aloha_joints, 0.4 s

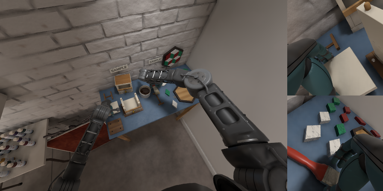R joints 82 19 -122 54 78 -85 134, 621 -296 32, -5 0 -100, -6 -100 0, 48, tips 15 15 124, 24 78 125, 6 78 125, -10 40 66. L joints 25 21 -42 97 8 -74 44, 561 107 37, -2 0 -100, -100 0 2, 90, tips 15 6 124, 21 -99 126, 4 -100 125, -13 -99 122. Torso joints 442. Camera 220 -24 738, 44 -18 -88, -38 -93 0
[0.437, 0.375, -0.741, 1.687, 0.146, -1.293, 0.764, 0.94, 0.015, 0.006, 0.124, 0.021, -0.099, 0.126, 0.004, -0.100, 0.125, -0.013, -0.099, 0.122, 1.436, 0.327, -2.134, 0.934, 1.361, -1.476, 2.345, 0.50, 0.015, 0.015, 0.124, 0.024, 0.078, 0.125, 0.006, 0.078, 0.125, -0.010, 0.040, 0.066, 0.442]

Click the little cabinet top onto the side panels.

[0.504, 0.386, -0.716, 1.809, 0.206, -1.459, 0.752, 0.79, 0.015, -0.012, 0.128, 0.021, -0.088, 0.127, 0.004, -0.096, 0.126, -0.012, -0.096, 0.122, 1.436, 0.327, -2.134, 0.934, 1.360, -1.476, 2.345, 0.50, 0.015, 0.015, 0.124, 0.024, 0.078, 0.125, 0.006, 0.079, 0.125, -0.010, 0.040, 0.066, 0.442]
